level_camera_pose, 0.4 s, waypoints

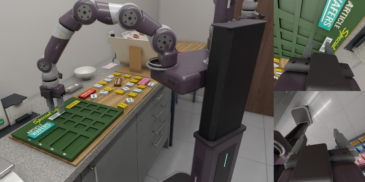R 607 269 1214, 0 100 0, 85 0 53, 94. L -378 496 828, 0 100 0, -97 0 26, 41. Base. Camera 1493, -1 44 90, 100 2 0
R652567554500600500585500553094 L405624457500600500403500526041 B500500500

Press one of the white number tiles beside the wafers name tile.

L424624494501600501400501494041
